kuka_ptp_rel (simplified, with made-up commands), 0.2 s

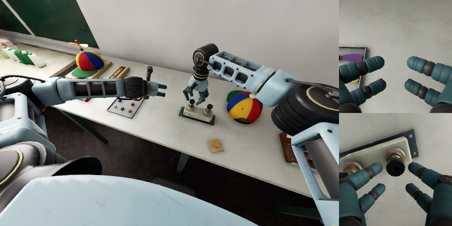R joints 92 2 -95 58 -86 87 164, 542 20 112, 0 0 -100, 32 95 0, 36, tips 19 -26 131, 19 26 131, -19 24 130, -19 -24 130. L joints 82 67 -95 127 -147 62 -15, 540 226 126, 75 -2 -66, -2 -100 1, 26, tips 19 21 109, 19 -21 109, -19 -21 109, -19 21 109. Torso joints 673. Base. Head 17 54. Camera 124 23 543, 56 17 -81, 30 -96 0

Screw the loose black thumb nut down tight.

R: PTP_REL {A1 -0.12, A2 -1.04, A3 0.23, A4 -1.28, A5 -0.13, A6 0.30, A7 -12.69}
R: GRIP(36.0)
L: GRIP(26.8)
